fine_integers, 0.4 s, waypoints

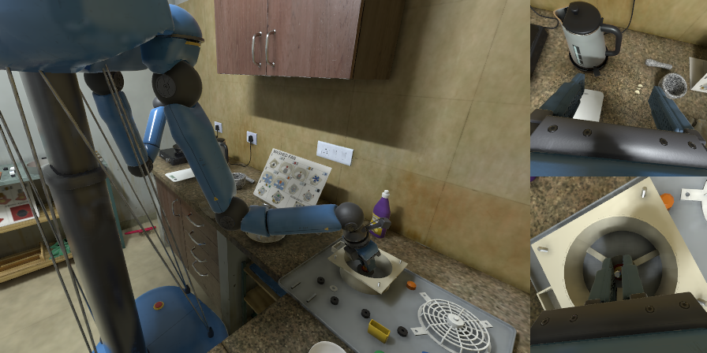R 393 -659 791, 44 -24 -87, -48 -88 0, 15. L 513 339 1021, 70 -12 -71, -16 -99 0, 94. Base. Camera -283 -775 1326, 73 57 -39, 63 -78 3
39283,-65872,79124,28266,-7158,7557,1534,51256,33860,102059,28327,-2323,11771,9400,0,0,0

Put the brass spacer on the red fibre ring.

39278,-65864,79155,28268,-7163,7553,3034,51268,33875,102108,28327,-2323,11769,9400,6,-23,-1
